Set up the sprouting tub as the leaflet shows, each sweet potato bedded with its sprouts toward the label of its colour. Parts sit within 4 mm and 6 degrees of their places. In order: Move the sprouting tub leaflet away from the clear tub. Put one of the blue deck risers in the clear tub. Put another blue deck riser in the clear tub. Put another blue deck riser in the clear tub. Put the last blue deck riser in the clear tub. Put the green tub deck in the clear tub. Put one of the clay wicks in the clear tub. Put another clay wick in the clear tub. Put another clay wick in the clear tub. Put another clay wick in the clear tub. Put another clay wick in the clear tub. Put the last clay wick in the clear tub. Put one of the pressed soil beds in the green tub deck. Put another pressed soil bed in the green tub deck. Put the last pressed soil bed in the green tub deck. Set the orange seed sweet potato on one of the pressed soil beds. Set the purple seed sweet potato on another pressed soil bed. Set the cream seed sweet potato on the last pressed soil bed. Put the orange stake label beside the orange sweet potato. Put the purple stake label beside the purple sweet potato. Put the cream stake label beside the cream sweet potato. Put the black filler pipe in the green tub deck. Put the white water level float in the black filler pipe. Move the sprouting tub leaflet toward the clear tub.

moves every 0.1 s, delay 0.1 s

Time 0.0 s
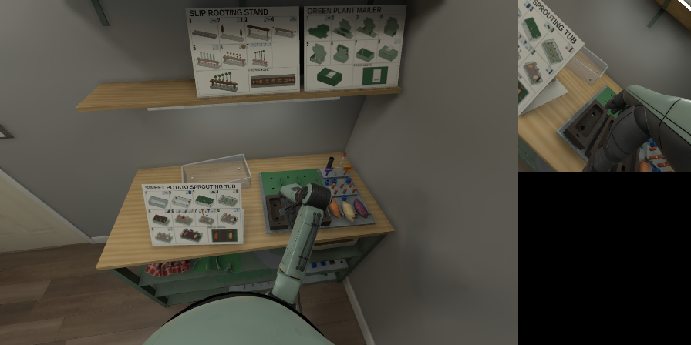C546 R528674369500600500472500596115t519487648i527625649m505626650r484626645e511661274

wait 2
Ri501500500m501500500r500488501
Ri502500500m502500500r500451492
Ri503500500m502500500r502431465
Rm502500500r503443438
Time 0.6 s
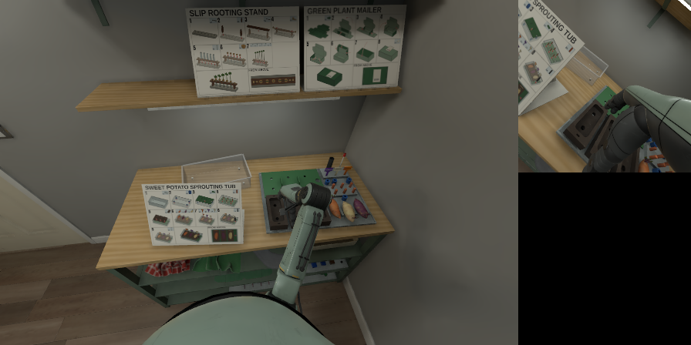C546 R528674369500600500472500596115t519487648i529625649m507626650r483589642e511661274

Rr504475447
Rr501495472
hold
Ri500499500
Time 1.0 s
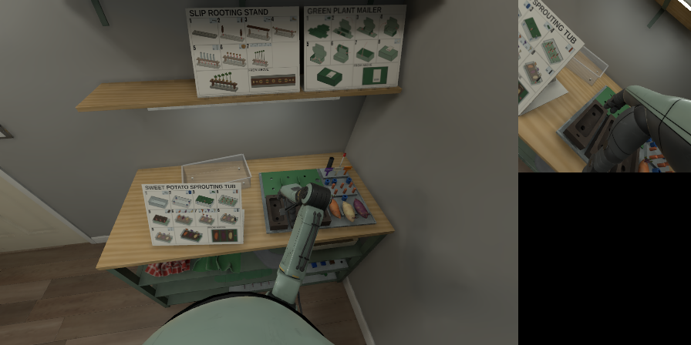C546 R528674369500600500472500596115t519487647i530625649m508626650r487548581e511661274

R495497503t500504501i500494501m500496500
R487492507499501500500t500507501i500491501m500493500
R478486513498502500500t500509501i500489500m500490500
R470482518498503499500t500510500i500490500m500490500
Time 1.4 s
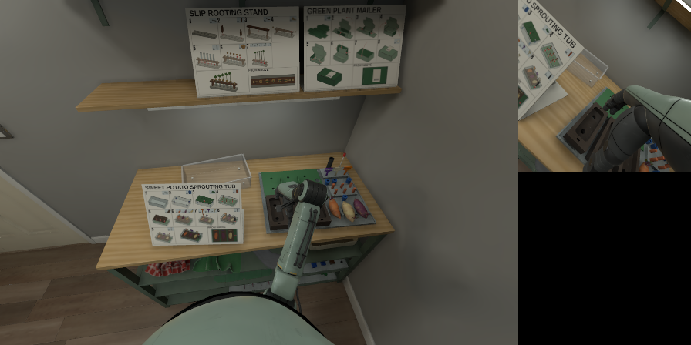C546 R524672371500600499473501596106t520493649i530616650m508620650r487548580e511661276

R464478521497503499500t500510500i500490500m500490500
R461476523497503500500t500510500i500490500m500490500
R460476523497503500500t500510500i500490500m500489500
R459477522497504500500t500511500i500490500m500489500
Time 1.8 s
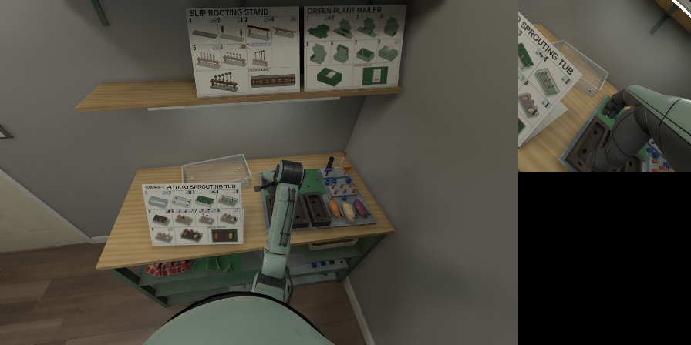C546 R508662380501600494478506597080t520505649i530603650m508607650r487548580e507657287

R458477522498504500500t500511500i500490500m500489500
R457478521498503500500t500510500i500489500m500489500
R455482518497503500500t500510500i500489500m500489500
R455486515497503500500t500509500i500489500m500489500
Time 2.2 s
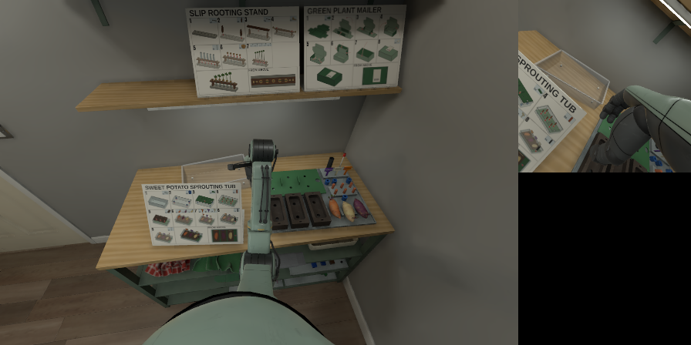C546 R489652389501599490484510598053t520519649i530589650m508592650r487548580e499649300

R453490511498502500500t500509500i500494500m500490500
R450493509498502500500t500510500i500494500m500495500
R449496507497503500500t500509500m500495500
R448497506497503500500t500504500m500496500
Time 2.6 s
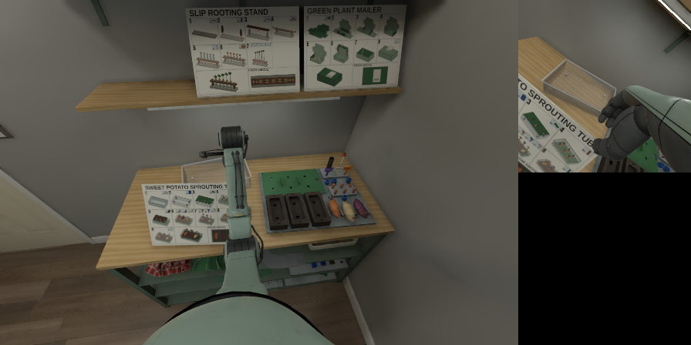C546 R468648394501599485488515598031t520531649i530580650m508581650r487548580e487643308

R448498504497503500500i500498500m500499500
R448498503497503500500t500506498i500496499m500497499r500500498
R449498501497502500500t500501500i501500500m500499500r500500499
R451499500496502499500
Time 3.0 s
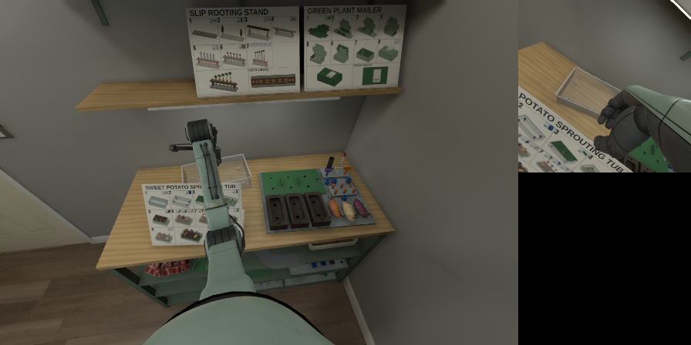C546 R444647395500598479493521597021t520536648i530576650m508578650r487548579e475636312

R458502497495503499500i500502500r500500501
R467507495495503500500
R481510495496502500500
R494510498
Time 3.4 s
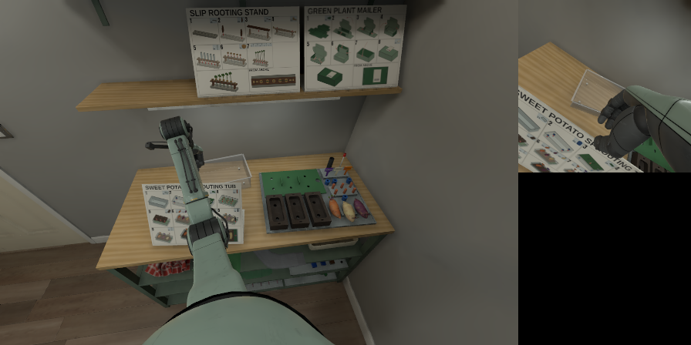C546 R428649393501596471497529596024t520534649i531578650m508578650r487548580e464630314

R500507500
R501505500
hold
hold
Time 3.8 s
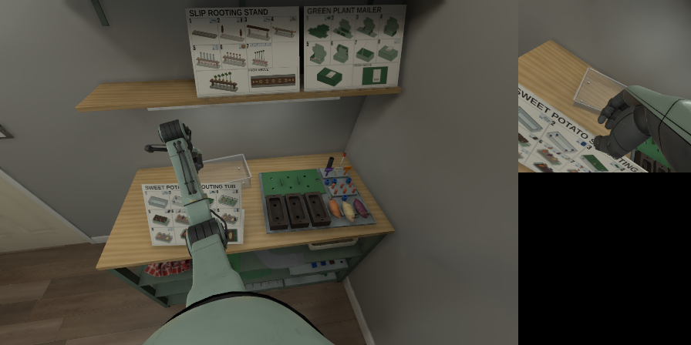C546 R427652393501596471497529596024t520534649i531578650m508578650r487548580e463630313

hold
hold
hold
R500500500
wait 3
R500506496
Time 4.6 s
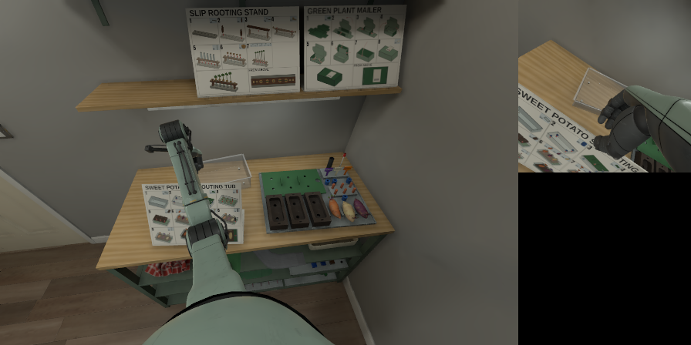C546 R427652393501596471497529596024t520534649i531578650m508578650r487548580e463630313

R501512493
R501515491
R500514491
R500513492
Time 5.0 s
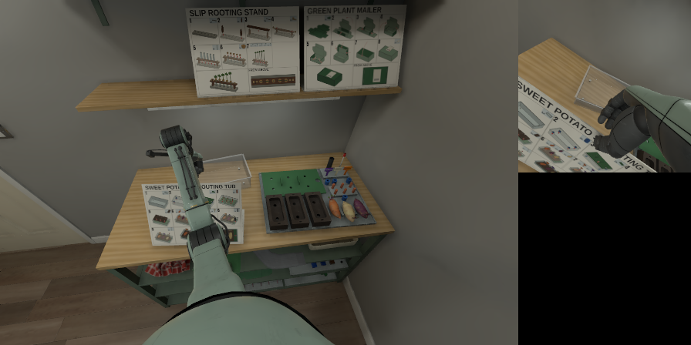C546 R427656391501596471497529596024t520534649i531578650m508578650r487548580e464634310

R500509495
R500506497
hold
hold
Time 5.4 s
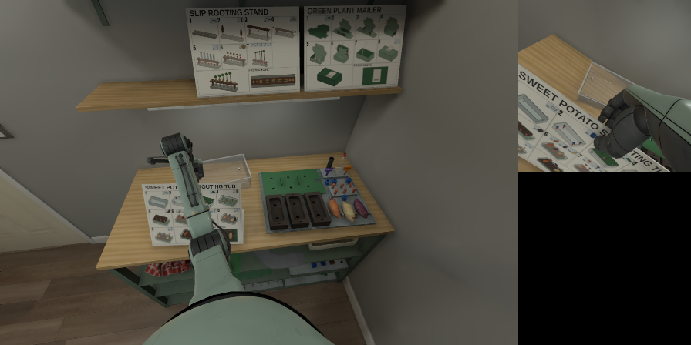C546 R427661388501596471497529596024t520534649i531578650m508578650r487548580e465637308

Rt500503500i500499500m500498500
Rt500506500i500496500m500495500
Rt500506500i500496500m500495500
Rt500505500i500496500m500495500
Rt500505500i500496500m500495500
